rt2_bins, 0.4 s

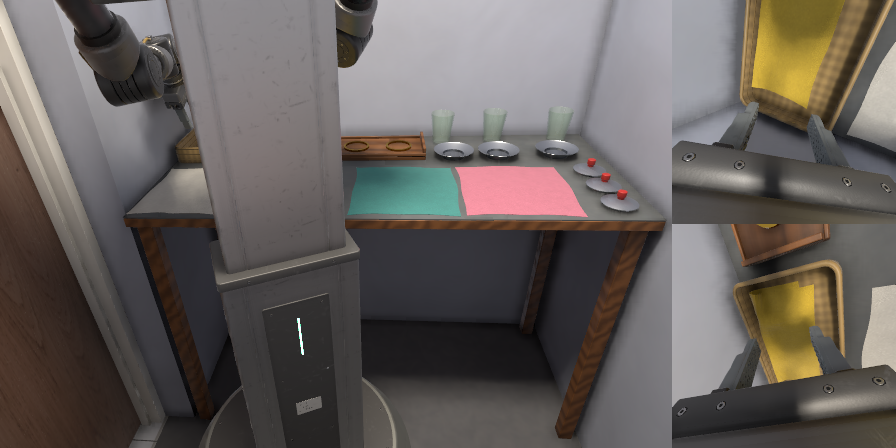R 559 -70 126, 37 -17 -91, -83 38 -41, 61. L 636 95 125, 36 -17 -92, -83 38 -40, 60. Base. Camera -692 89 511, 82 -25 -52, -32 -95 -5

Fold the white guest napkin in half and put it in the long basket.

0 101 142 121 133 135 130 107 100 141 121 130 135 128 108 128 128 128
